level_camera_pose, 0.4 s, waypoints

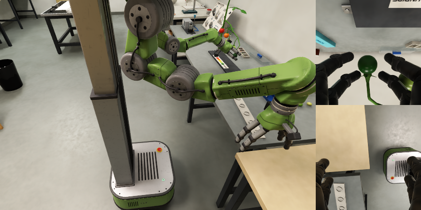R 342 482 387, 0 100 0, -100 0 -6, 126, tips 18 -74 147, 18 74 147, -18 74 147, -18 -74 147. L 539 537 1202, 81 57 11, -12 -3 99, 50, tips 18 34 146, 18 -32 146, -18 -21 147, -18 26 147. Base. Camera 1456, -1 63 77, 100 1 0
R585621347500600500400500494126t500500500i500500500m500500500r500500500 L635634551581557511488497599050t500500500i500500500m500500500r500500500 B500500500

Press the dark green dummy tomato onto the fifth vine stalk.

R585620347500600500400500494126 L634635550581557511488497599036t500492501i500506501
